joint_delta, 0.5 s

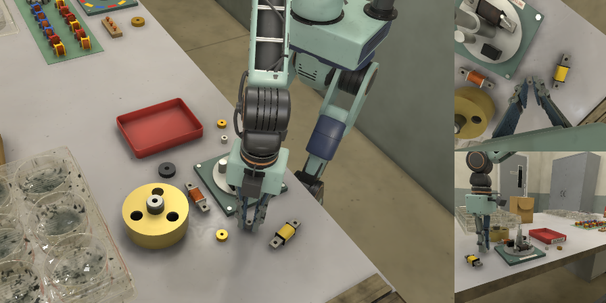R joints -5 57 25 73 -26 56 12, 605 199 32, -1 0 -100, -38 93 0, 14. Torso joints 319. Base. Camera 1084 451 755, -59 -39 -71, -59 80 5

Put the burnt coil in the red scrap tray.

R499501496508497485510513 B500500500
